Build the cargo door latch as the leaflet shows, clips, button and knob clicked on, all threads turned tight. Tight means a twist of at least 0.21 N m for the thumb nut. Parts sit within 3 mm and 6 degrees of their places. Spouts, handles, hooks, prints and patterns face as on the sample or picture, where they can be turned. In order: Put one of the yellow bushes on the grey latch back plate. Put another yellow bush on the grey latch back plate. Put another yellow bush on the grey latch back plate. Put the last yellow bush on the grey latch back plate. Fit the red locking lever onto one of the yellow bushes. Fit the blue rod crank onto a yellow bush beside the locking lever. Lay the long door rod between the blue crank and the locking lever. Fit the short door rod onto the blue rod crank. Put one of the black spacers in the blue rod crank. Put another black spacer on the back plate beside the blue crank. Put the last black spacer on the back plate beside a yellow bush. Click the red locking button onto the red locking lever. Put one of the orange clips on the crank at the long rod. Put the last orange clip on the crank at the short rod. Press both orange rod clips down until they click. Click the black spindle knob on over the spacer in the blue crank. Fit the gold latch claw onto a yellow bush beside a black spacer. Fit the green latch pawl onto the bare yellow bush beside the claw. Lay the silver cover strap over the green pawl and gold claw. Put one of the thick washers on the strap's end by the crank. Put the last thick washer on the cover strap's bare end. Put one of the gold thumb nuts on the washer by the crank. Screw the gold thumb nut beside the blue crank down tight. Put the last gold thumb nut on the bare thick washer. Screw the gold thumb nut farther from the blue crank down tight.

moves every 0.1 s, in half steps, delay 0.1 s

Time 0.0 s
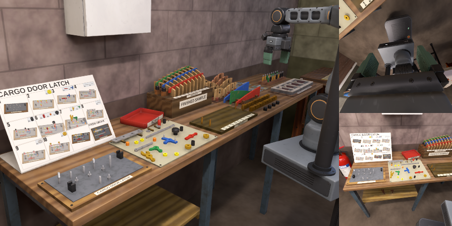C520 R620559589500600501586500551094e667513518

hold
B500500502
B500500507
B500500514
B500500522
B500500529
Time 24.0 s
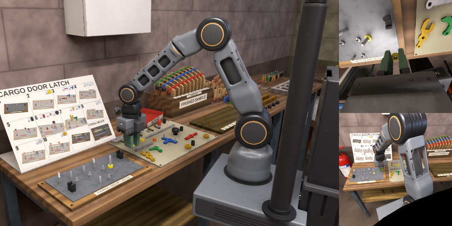C520 R466623499500600501565500576017e531523484

R397502445
R399504445
R409508448
R420514456
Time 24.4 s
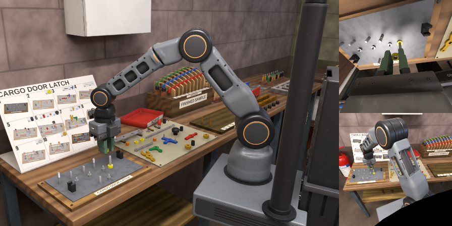C520 R445623488500600500565500576017e518533480

R436524466
R455532475
R476530486
R491526495
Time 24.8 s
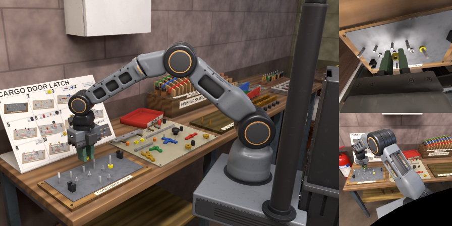C520 R433628481499600500565500576017e510542478

R498516500
hold
hold
hold
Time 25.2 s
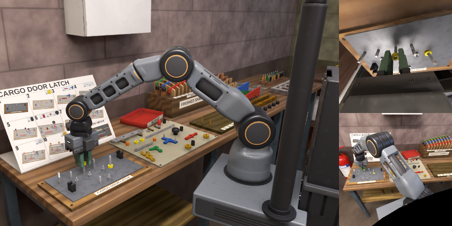C520 R433631481499600500564501576017e509543478

R500502502
R500508502
R500512500
R500516500
R500518500
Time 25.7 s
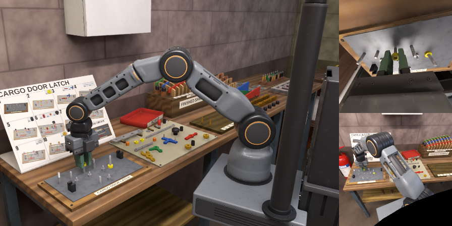C520 R433633481499600500564501576017e508544478

R500522500
R500522500
R500522500
R500516500
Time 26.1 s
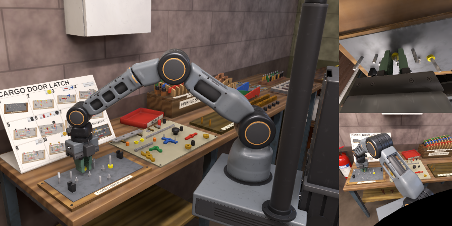C520 R433637481499600500564501576017e507546478

R500510500
hold
hold
hold
